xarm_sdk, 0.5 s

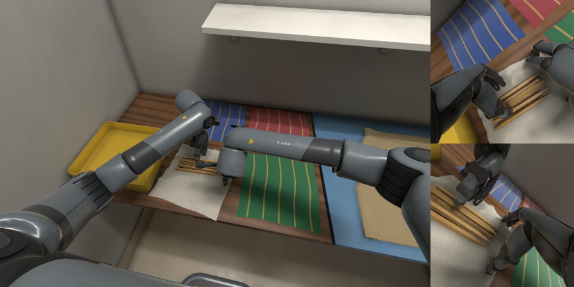R 514 46 15, 1 0 -100, 100 0 1, 96, tips 17 -13 121, 29 106 123, 6 107 125, -13 41 67. L 540 159 33, -56 -3 -83, -83 1 56, 49, tips 17 -14 124, 27 -79 125, 6 -80 125, -13 -40 67. Base. Head 11 50. Camera 123 15 627, 63 13 -77, 20 -98 0
right.set_servo_cartesian([514.3, 45.8, 15.5, 179.4, 0.2, 90.3])
right.set_gripper_position(850)
right.move_thumb(16.6, -12.9, 121.5)
right.move_index(29.1, 106.3, 123.3)
right.move_middle(5.6, 107.2, 124.6)
right.move_ring(-13.1, 40.5, 66.5)
left.set_servo_cartesian([540.2, 159.1, 32.9, 145.9, -1.6, -89.5])
left.set_gripper_position(438)
left.move_thumb(17.0, -13.6, 123.8)
left.move_index(26.5, -79.5, 125.2)
left.move_middle(5.6, -79.7, 125.1)
left.move_ring(-13.1, -40.3, 66.6)
base.move(0.0, 0.0, 0.0)
head.move(11.4, 50.4)

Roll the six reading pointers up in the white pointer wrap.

right.set_servo_cartesian([514.5, 45.5, 12.1, 180.2, 0.1, 90.3])
right.move_thumb(16.7, -13.4, 122.4)
right.move_index(29.2, 106.0, 123.5)
right.move_middle(5.6, 106.9, 125.0)
right.move_ring(-13.2, 40.5, 66.7)
left.set_servo_cartesian([531.2, 159.6, 30.3, 145.2, -1.6, -89.4])
left.set_gripper_position(457)
left.move_thumb(17.1, -13.1, 123.0)
left.move_index(26.5, -81.8, 125.3)
left.move_middle(5.6, -82.0, 124.6)
left.move_ring(-13.1, -40.3, 66.7)
base.move(-0.1, 0.0, 0.0)
